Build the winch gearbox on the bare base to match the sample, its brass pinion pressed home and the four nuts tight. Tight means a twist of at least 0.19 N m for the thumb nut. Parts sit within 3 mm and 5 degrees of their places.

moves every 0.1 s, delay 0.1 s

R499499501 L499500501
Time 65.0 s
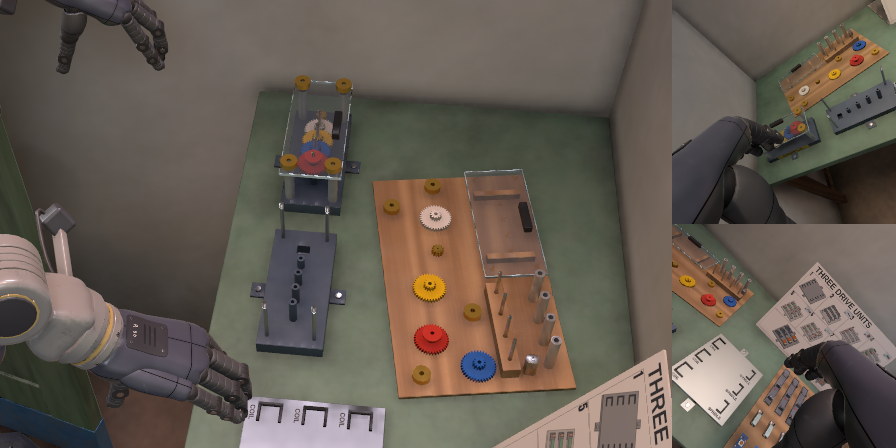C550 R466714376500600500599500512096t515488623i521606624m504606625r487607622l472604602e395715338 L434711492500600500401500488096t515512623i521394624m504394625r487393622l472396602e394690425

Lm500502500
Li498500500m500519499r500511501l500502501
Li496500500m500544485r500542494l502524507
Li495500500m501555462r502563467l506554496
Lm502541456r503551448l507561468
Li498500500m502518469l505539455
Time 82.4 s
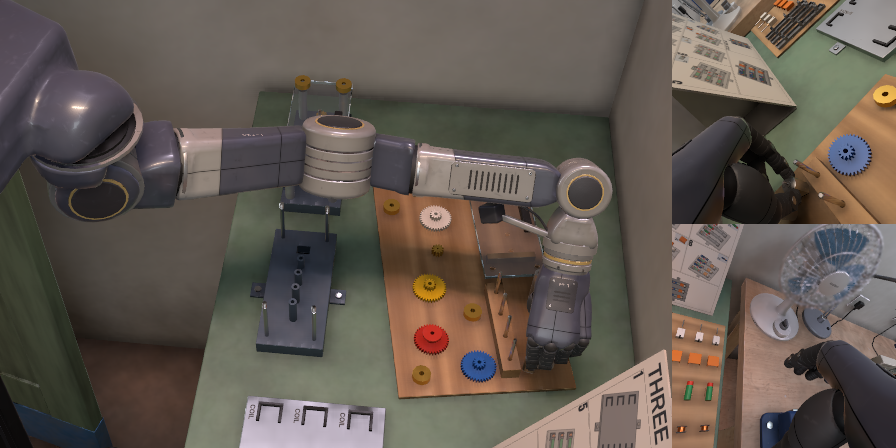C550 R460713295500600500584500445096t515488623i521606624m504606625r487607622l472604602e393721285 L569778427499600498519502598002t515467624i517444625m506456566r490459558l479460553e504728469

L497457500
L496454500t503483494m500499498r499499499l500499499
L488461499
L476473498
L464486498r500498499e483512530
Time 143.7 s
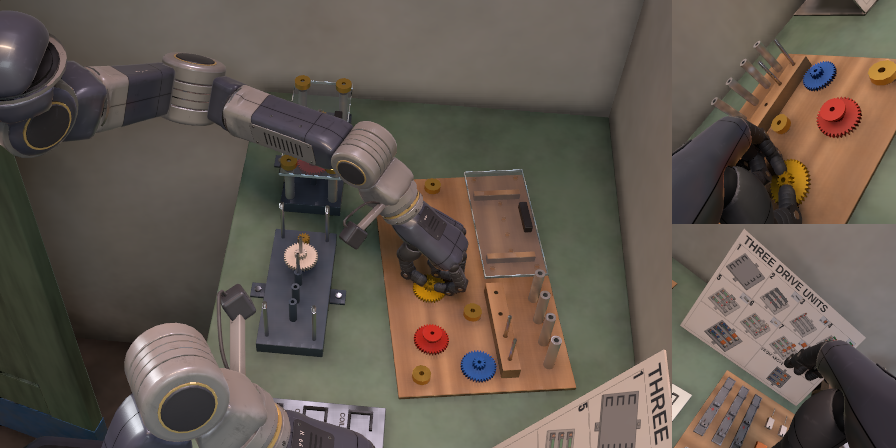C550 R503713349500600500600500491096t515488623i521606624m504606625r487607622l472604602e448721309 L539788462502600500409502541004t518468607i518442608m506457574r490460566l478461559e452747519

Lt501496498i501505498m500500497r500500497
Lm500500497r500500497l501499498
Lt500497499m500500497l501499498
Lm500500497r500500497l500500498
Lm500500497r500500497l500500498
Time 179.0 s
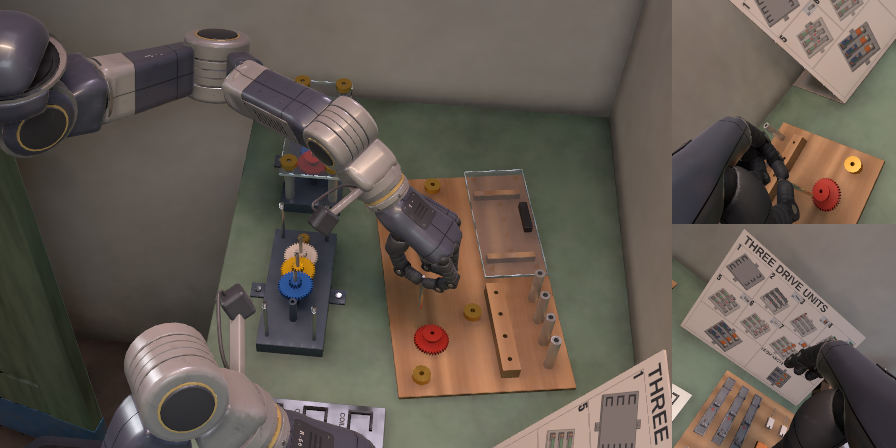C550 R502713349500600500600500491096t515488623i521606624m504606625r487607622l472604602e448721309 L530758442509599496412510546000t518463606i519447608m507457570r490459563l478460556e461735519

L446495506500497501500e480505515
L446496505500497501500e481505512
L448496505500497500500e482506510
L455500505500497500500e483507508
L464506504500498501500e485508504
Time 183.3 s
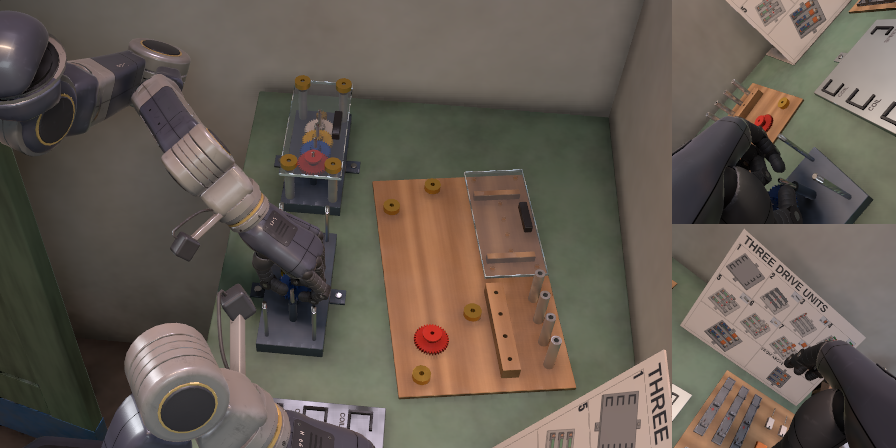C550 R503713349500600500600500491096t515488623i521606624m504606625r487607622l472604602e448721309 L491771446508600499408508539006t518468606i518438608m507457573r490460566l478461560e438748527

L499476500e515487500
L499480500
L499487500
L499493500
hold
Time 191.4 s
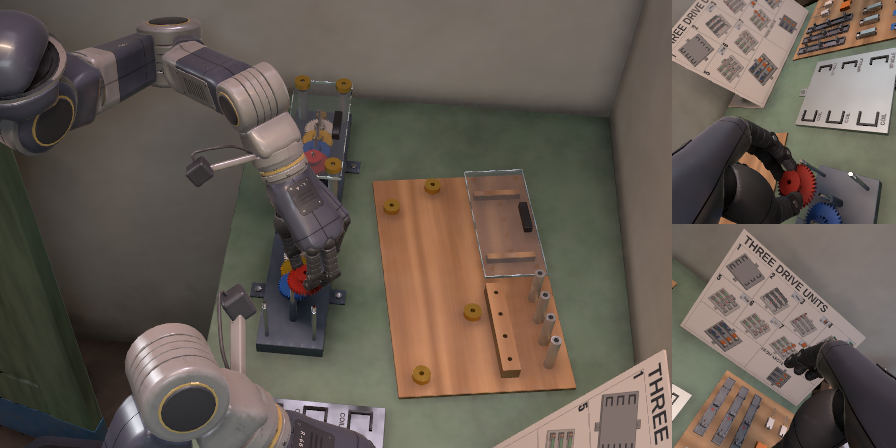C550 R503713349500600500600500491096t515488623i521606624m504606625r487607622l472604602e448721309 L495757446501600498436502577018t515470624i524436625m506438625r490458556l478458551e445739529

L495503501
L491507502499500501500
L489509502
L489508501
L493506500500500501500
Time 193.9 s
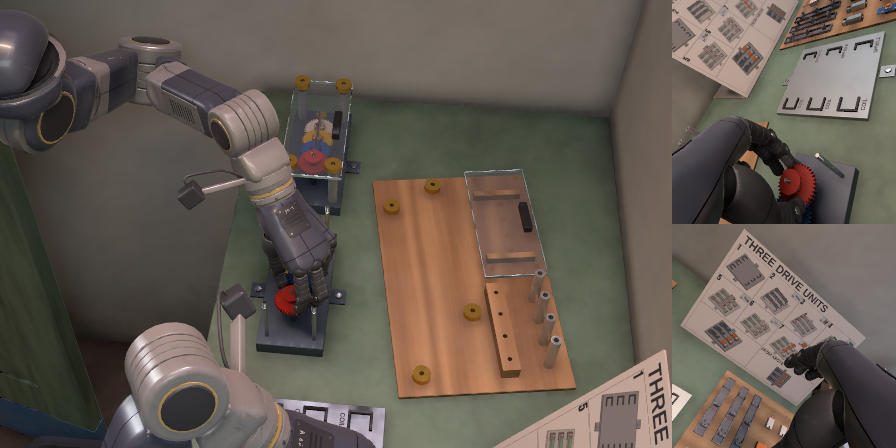C550 R503713349500600500600500491096t515488623i521606624m504606625r487607622l472604602e448721309 L491769446499600497436502577031t515476625i524430626m506431626r490460562l478460555e436747529

Lr500500502l501501503
Lm500498500r500500502
hold
Ll500500501
L499498500t500497500i500503500m501502500l500500501
L499491500t500494499i500503499m500502499
L502483499t501490498i500505499m500504499r500500497l501499498e512488503
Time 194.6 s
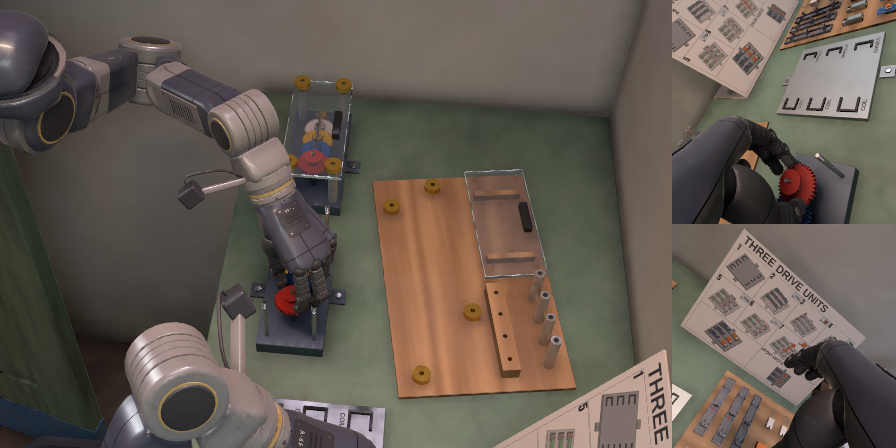C550 R503713349500600500600500491096t515488623i521606624m504606625r487607622l472604602e448721309 L491769446499600497436502577031t515476625i524431626m506430625r490460566l479461559e436747529

L511476499500499500500t501491498i499504499m500504499e521482501
L522473499500497500500r500500497l501499497e527479498
L536481497500496500500t499505501i500498501m500500501r500500502l500500502e530482492
L546492496501494500500r500500502l500500502e531486487
L551498495501493499500e529489485
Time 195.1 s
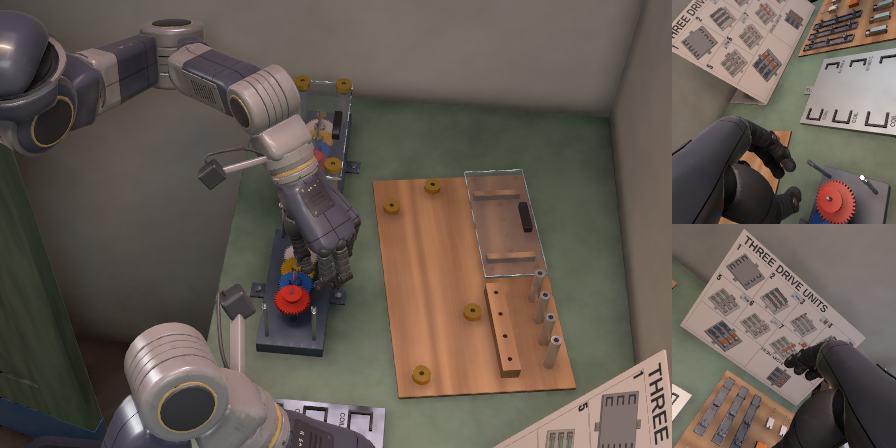C550 R502713349500600500600500491096t515488623i521606624m504606625r487607622l472604602e448721309 L501758446499600497434501575017t516467623i523435625m506435624r490460563l479460557e448738528

L553500495500494499500r500500501l500500501e528490482
L553501496500494499500e527490480
L552501496501493499500e526490478
L553501496501493499500e526488476
L553501496500493498500e525488474
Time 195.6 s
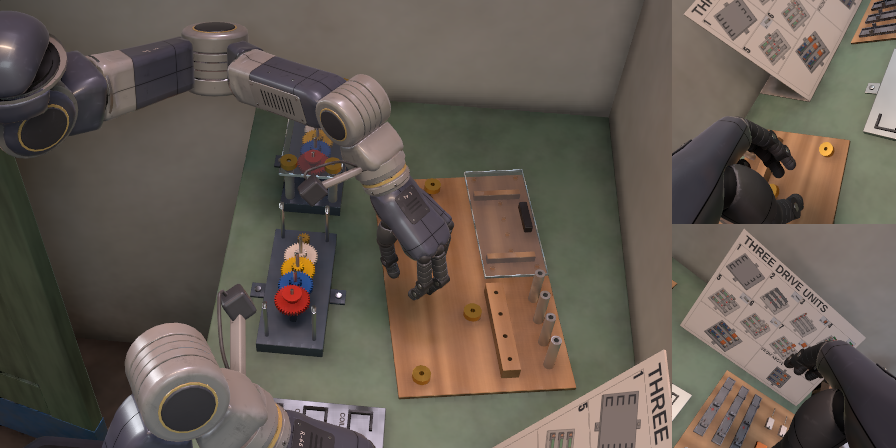C550 R503713349500600500600500491096t515488623i521606624m504606625r487607622l472604602e448721309 L530758443499600498425500566024t515473624i523433626m506434625r490460566l479461559e464732518

L553501496501493498500e524488471
L553501497501494499500e524486467
L553501496501494499500e523485462
L551502496501493499500e521483458
L543508497501494498500
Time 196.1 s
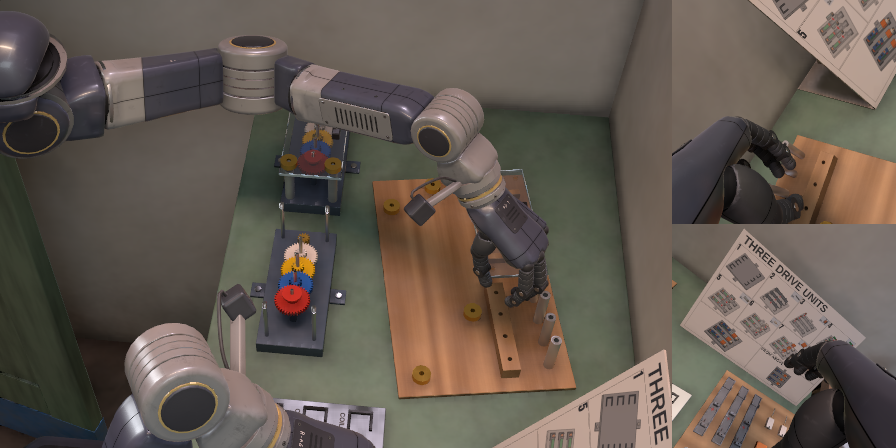C550 R503713349500600500600500491096t515488623i521606624m504606625r487607622l472604602e448721309 L560758440499600499418500557024t515473624i523433626m506434625r490460566l479461559e477724500

L533514499500496498500
L519517500500497499500
L507516501
L500512503
L499505502
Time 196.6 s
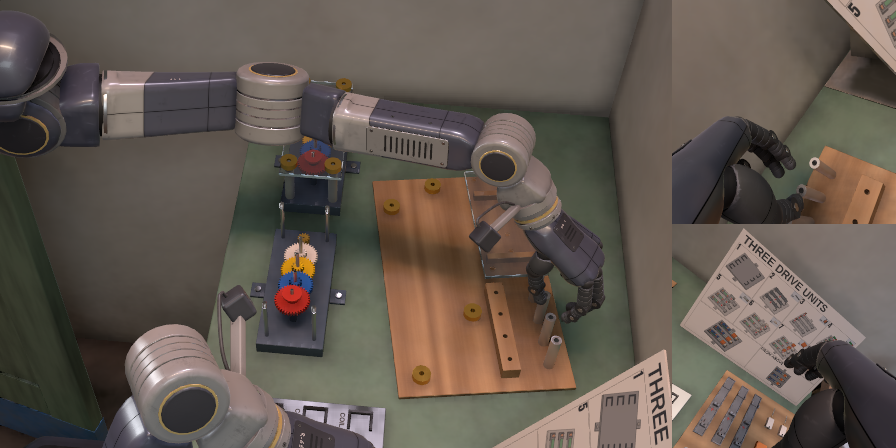C550 R503714349500600500600500491096t515488623i521606624m504606625r487607622l472604602e448721309 L575766439499600499414500551024t515473624i523433626m506434625r490460566l479461559e483722485

hold
L498500500
hold
hold
hold
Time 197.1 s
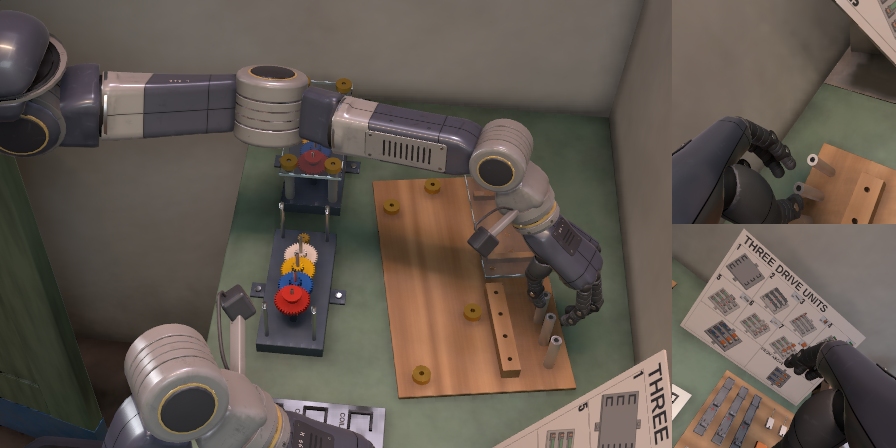C550 R503713349500600500600500491096t515488623i521606624m504606625r487607622l472604602e448721309 L576767439500600500414500550024t515473624i523433626m506434625r490460566l479461559e483722485

hold
hold
L498499501
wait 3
L498506500
L498512500
L499514501
L499511501501500500500
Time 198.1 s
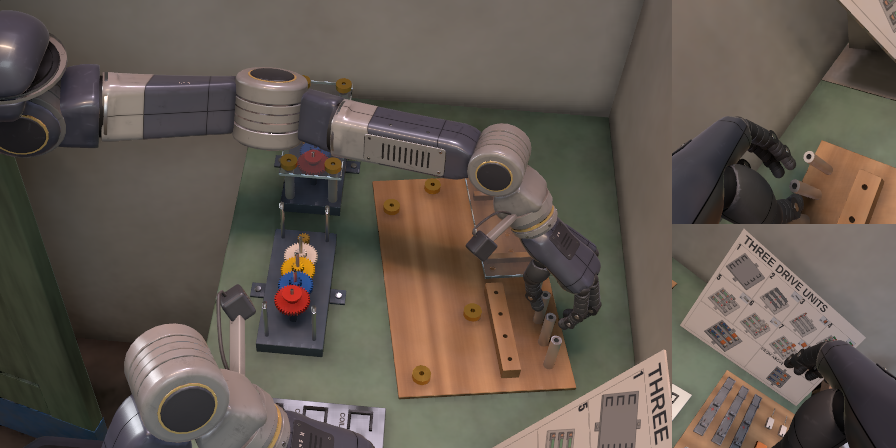C550 R503713349500600500600500491096t515488623i521606624m504606625r487607622l472604602e448721309 L575770439500600500414500551024t515473624i523433626m506434625r490460566l479461559e482724485

L498506500
hold
hold
Lt500496500i500505500m500504500
Li500506500m500505500
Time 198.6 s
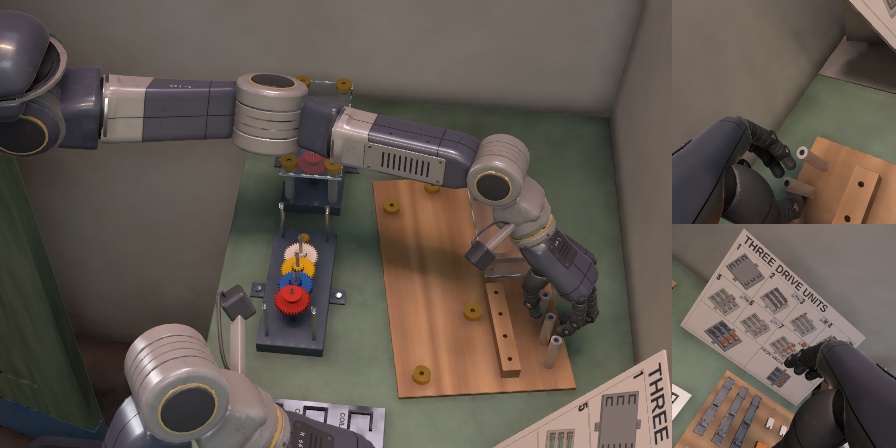C550 R503713349500600500600500491096t515488623i521606624m504606625r487607622l472604602e448721309 L575773439500600500414500551024t515473624i523433626m506434625r490460566l479461559e482725484

Lt500496500i500506500m500505500
Lt500496500i500506500m500505500
Li500506500m500505500
Lt500497500i500506500m500505500
Lt500496501i500506500m500505500
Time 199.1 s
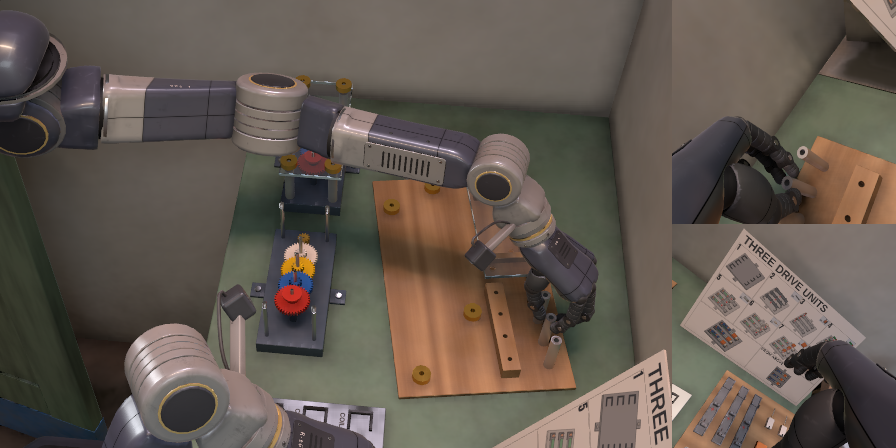C550 R503713349500600500600500491096t515488623i521606624m504606625r487607622l472604602e448721309 L575773439500600500414500550009t515467624i524443626m506442626r490460566l479461559e482725484

Lt500501500i500506499m500506499
Lt500497499i500503499m500502499
Lt501490496i499504498m500502498r500499498l500500499
Lt502483494i498504497m500503497r500500497l501500497
Li498506497m500505497
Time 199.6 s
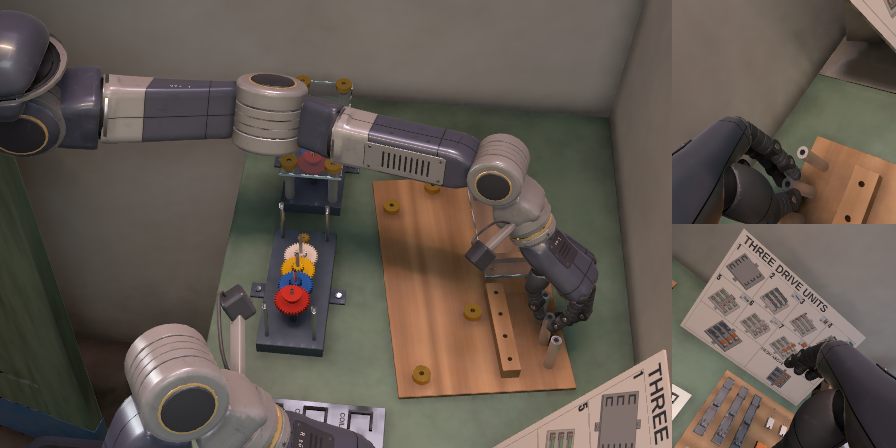C550 R503714349500600500600500491096t515488623i521606624m504606625r487607622l472604602e448721309 L575773439500600500414500550005t515466624i524446626m506445625r490460565l478461559e482725484

Lt502486496i498508497m499507497r500500497
L498499501t502488496r500500497l501500498
Ll500500498
Lt502487496r500500497l500500498
Ll500500498
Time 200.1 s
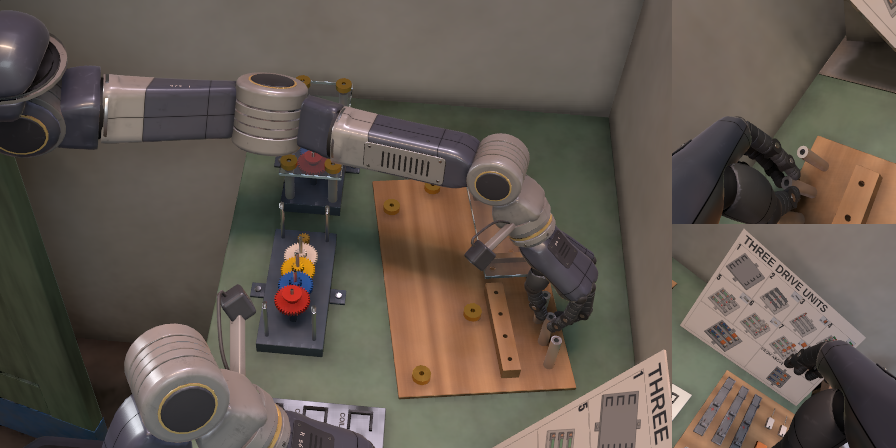C550 R503713349500600500600500491096t515488623i521606624m504606625r487607622l472604602e448721309 L575773439500600500414500550004t515464624i524446625m505445625r490460561l479461555e482725484

L499498501
L499492500m500505498r500499498l500499498
L498484500
L498475500
L496469501m500506497r500499499l500499499
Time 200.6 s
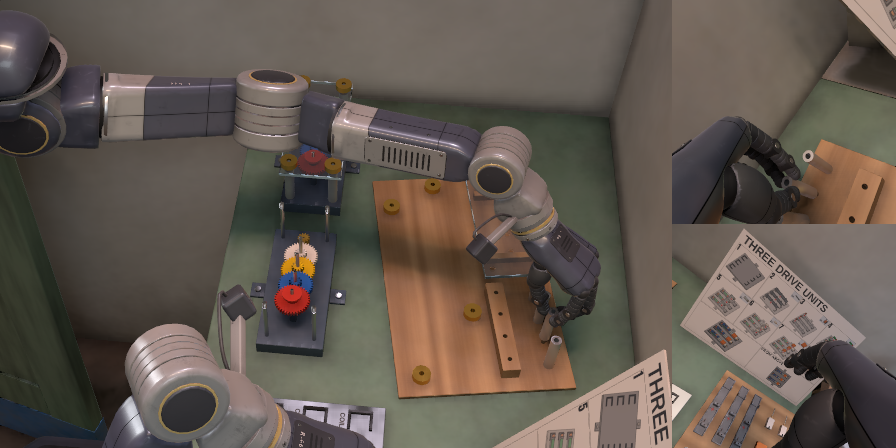C550 R503714349500600500600500491096t515488623i521606624m504606625r487607622l472604602e448721309 L575767439500600500414500550004t515464624i524446626m506445625r490459558l478460552e483722485

L489469500e498488512
L479475500500498500500e495494522
L466482501500496500500r500499499l500499499e490502532
L455487500500495500500e486506536
L450489500500494500500e486505532
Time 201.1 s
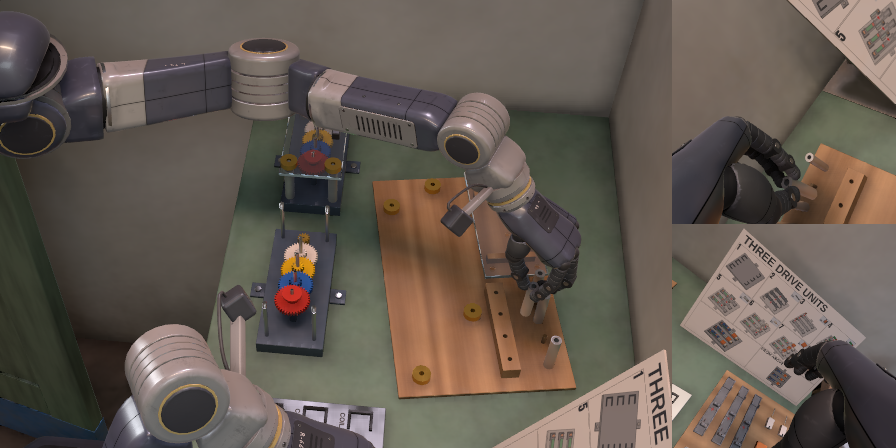C550 R503714349500600500600500491096t515488623i521606624m504606625r487607622l472604602e448721309 L564755439501600501412500547004t515464624i524446626m506445625r490458556l478458551e480720495

L449489500500494501500e486504527
L449489500500494501500e487502523
L450490499500494501500e488500520
L450490499500494501500e489500517
L450489500500495501500e491499513
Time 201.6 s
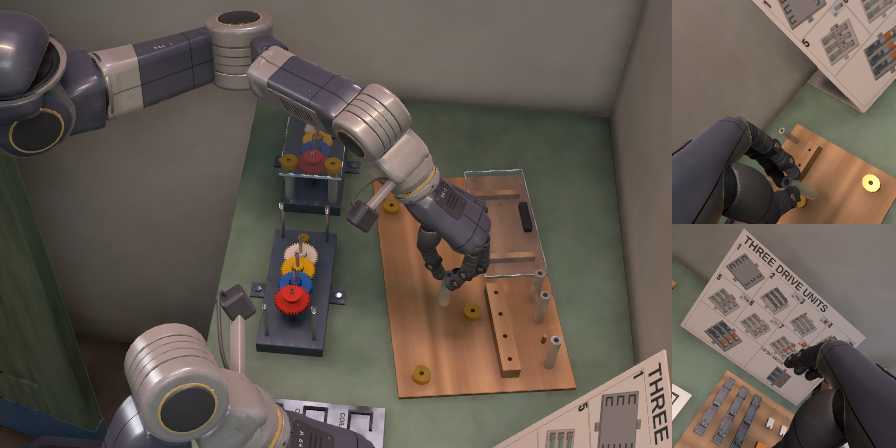C550 R503713349500600500600500491096t515488623i521606624m504606625r487607622l472604602e448721309 L537749439501600501407501536004t515464624i524446626m506445625r490458556l478458551e472722511

L450489500500495501500e493496510
L450489499500494501500e495494508
L450489499500494501500e497493505
L452490499500495501500e499493502
L460495500500495501500
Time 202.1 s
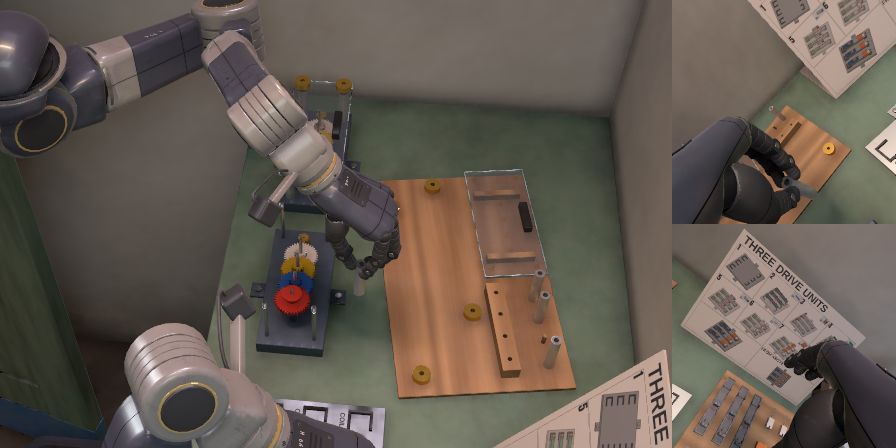C550 R503713349500600500600500491096t515488623i521606624m504606625r487607622l472604602e448721309 L507743438501600500403501525004t515464624i524446626m506445625r490458556l478458551e467719518

L469501500500496501500
L482507499
L493511499
L498508500
L498504500
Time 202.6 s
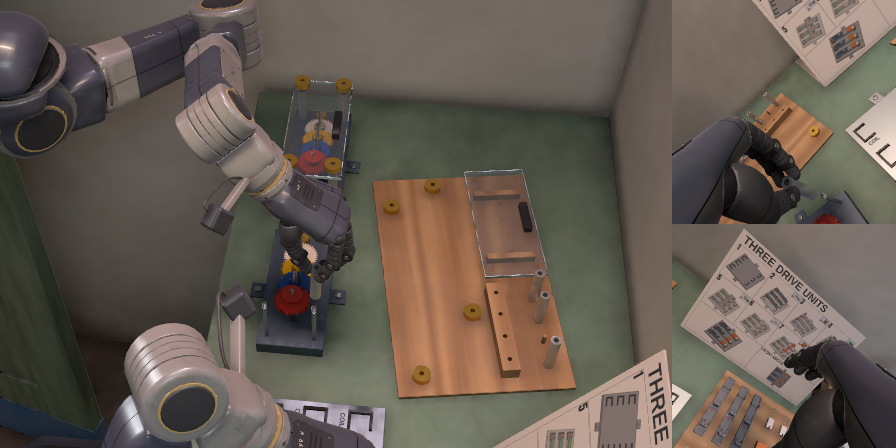C550 R503713349500600500600500491096t515488623i521606624m504606625r487607622l472604602e448721309 L498746438501600500402500521004t515464624i524446626m506445625r490458556l478458551e467721518

hold
hold
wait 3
L500499500
hold
hold
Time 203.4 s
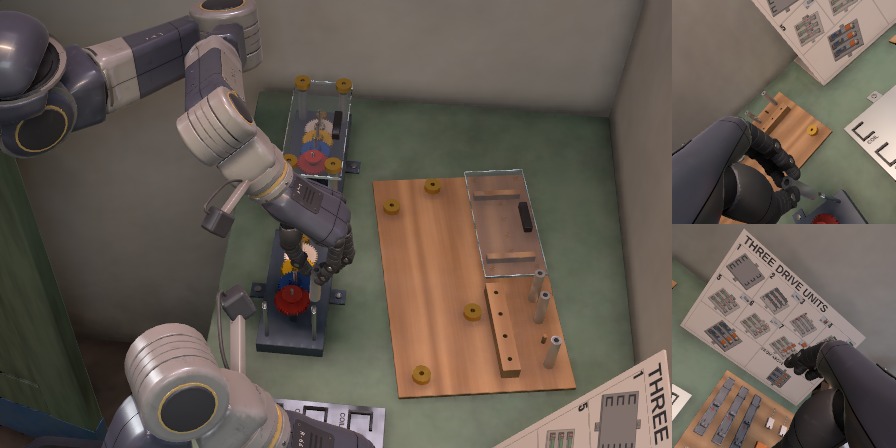C550 R503713349500600500600500491096t515488623i521606624m504606625r487607622l472604602e448721309 L498747438500600500402500522004t515464624i524446626m506445625r490458556l478458551e467721518

Li498509497m500505498r499499500
hold
L499500501
L498502500500500499500
L497504499499500498500
L496505499498500498500
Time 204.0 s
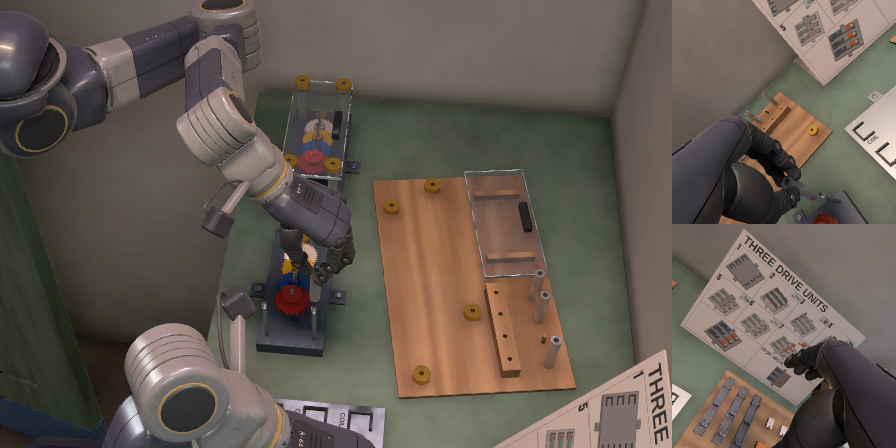C550 R503713349500600500600500491096t515488623i521606624m504606625r487607622l472604602e448721309 L498747438501600500402501522004t515464624i525447626m506445625r490457556l478458551e466722518

L496505499
L498504500499500499500
L499504500500500499500
L499504500
L499504500
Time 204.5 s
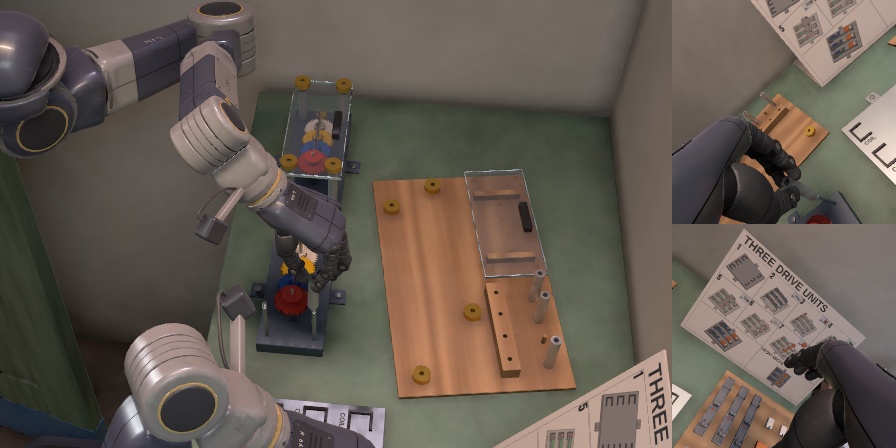C550 R503713349500600500600500491096t515488623i521606624m504606625r487607622l472604602e448721309 L498750438503600499402504521004t515464624i525447626m506445625r490457556l478458551e465724519

hold
hold
Lt503487496i497509496m500506497
hold
L499501500
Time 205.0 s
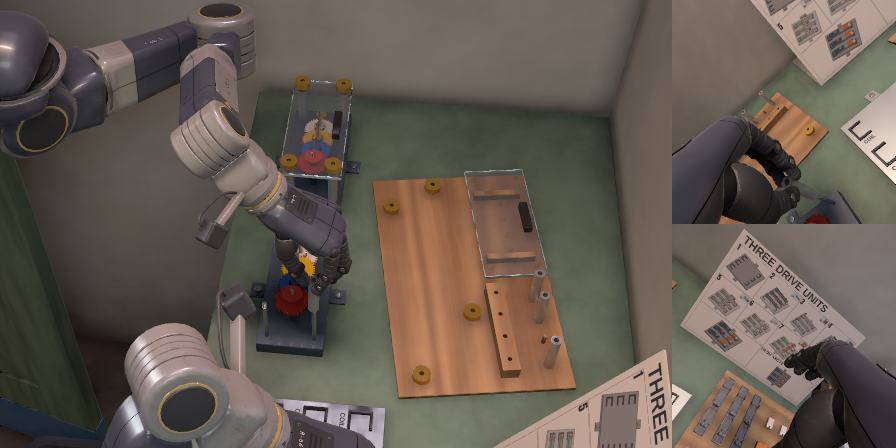C550 R503713349500600500600500491096t515488623i521606624m504606625r487607622l472604602e448721309 L498751438503600499402504522004t515464624i524447626m506445625r490457556l478458551e465725519

L499507500e498501502
L499514500e496504503
L498521501
L498526501
L499527500
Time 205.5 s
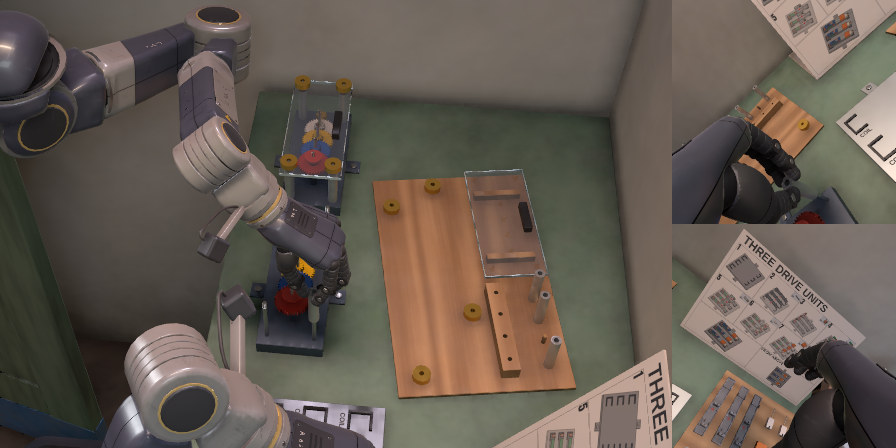C550 R503713349500600500600500491096t515488623i521606624m504606625r487607622l472604602e448721309 L497760438503600499402503522004t515465624i524447625m506445625r490457556l478458551e462729520

L499525500
L499519501
L499512501t503489496i498507497m500504498
L499505500t501496499i499502499m500501499
Lt500501500i500499500m500499500
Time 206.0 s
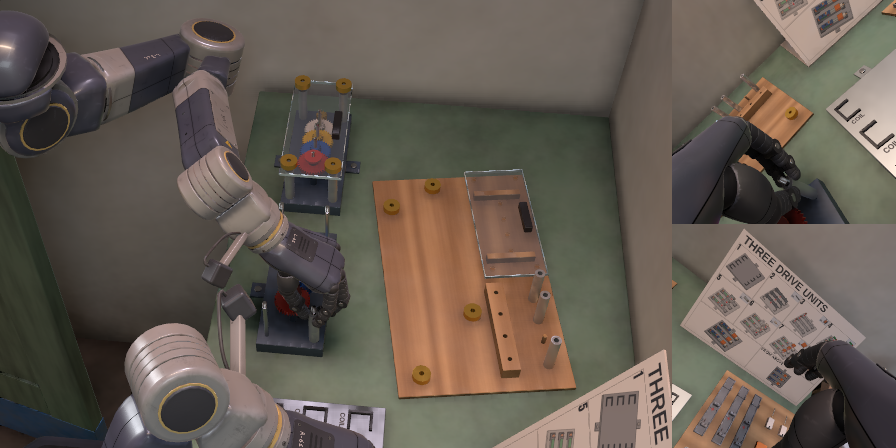C550 R503713349500600500600500491096t515488623i521606624m504606625r487607622l472604602e448721309 L498769438503600499402503522004t515465624i524446625m506445625r490457556l478458551e459735521

Lt500502500i500498500m500498500
Lt500503500i500497500m500497500
Lt500504500i500496500m500496500
Lt500506500i500491500m500492500r500502503l501502503
Lt500503500m500494500r501503504l500501504
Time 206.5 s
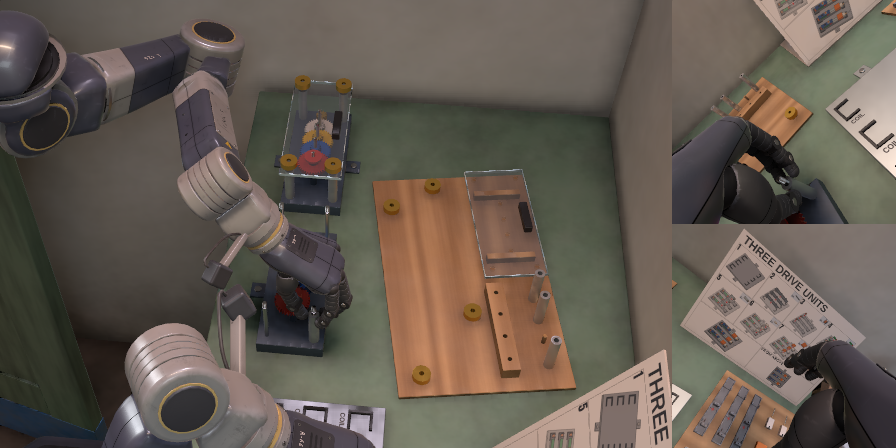C550 R503714349500600500600500491096t515488623i521606624m504606625r487607622l472604602e448721309 L498769438503600499402504522013t515469624i524442626m506440625r490457556l478458551e459735521

Lr500502506l500501504
Ll500501502
Lr500500503l501502504
Lr500500502l501501504
Lr500500502l501501503
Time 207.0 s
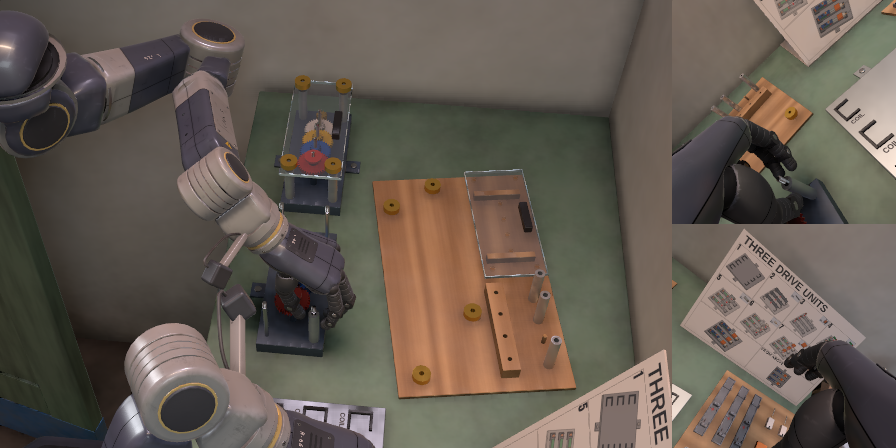C550 R503713349500600500600500491096t515488623i521606624m504606625r487607622l472604602e448721309 L498769438503600499402504522021t515471624i524435626m506435625r490460563l479461558e459735521

Lr500500502l500500502
Lr500500502
L499498500t500502500i500498500m500498500
L499492500e504493499
L499484501e506488499
L500471501e509485498
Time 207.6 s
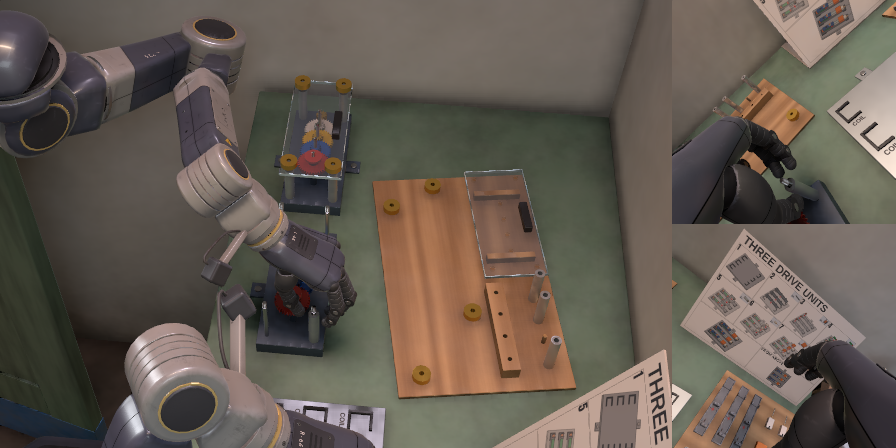C550 R503713349500600500600500491096t515488623i521606624m504606625r487607622l472604602e448721309 L498766438503600499402504521025t515473624i524433626m506434625r490460566l478461560e460732521

L502462501e511481497
L510466503500501500500e508482498
L521477506500502501500e503487501
L534490509500503501500e499494504
L544500512500503500500e498500502
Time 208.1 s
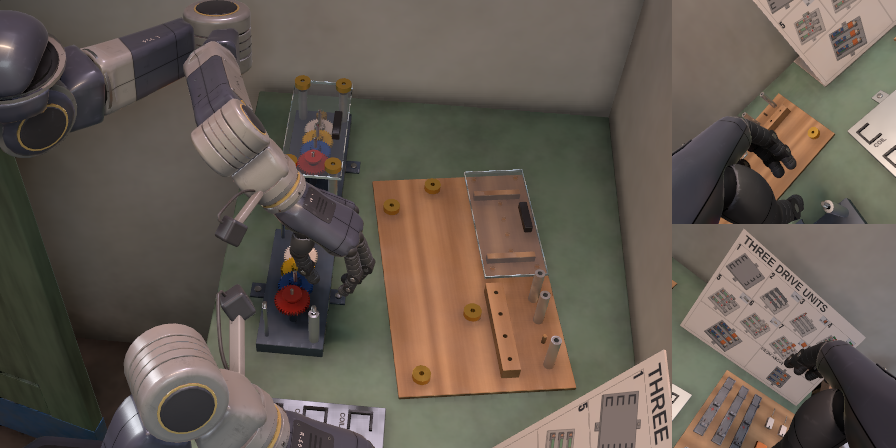C550 R502714349500600500600500491096t515488623i521606624m504606625r487607622l472604602e448721309 L507752440502600499403503524025t515473624i524433626m506433625r490460566l478461560e463724521

L547504513500503500500e500502499
L548505513500504500500e503501496
L548505513500504500500e505500495
L548505513500503499500e508499491
L547505513501503499500e510498489
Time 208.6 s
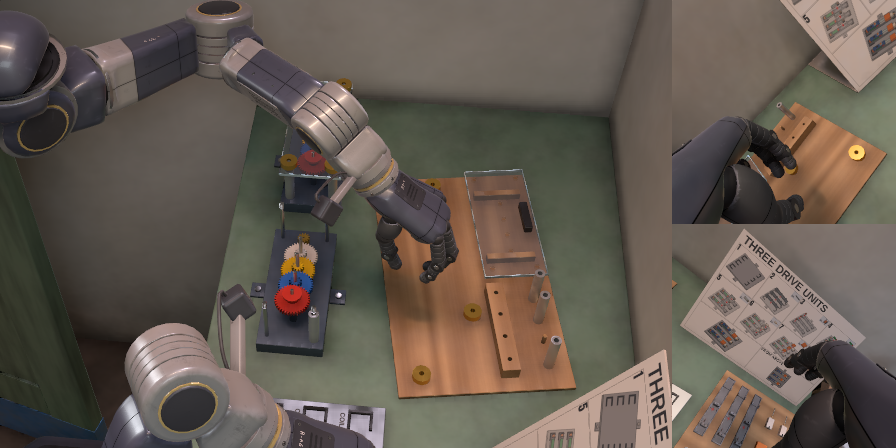C550 R503713349500600500600500491096t515488623i521606624m504606625r487607622l472604602e448721309 L534754447501600499405501531025t515473624i524433626m506433625r490460566l478461560e465724519

L547505513501504500500
L548505512500504500500
L548506512500504499500
L548506513500504499500
L546506512500503500500e519491470
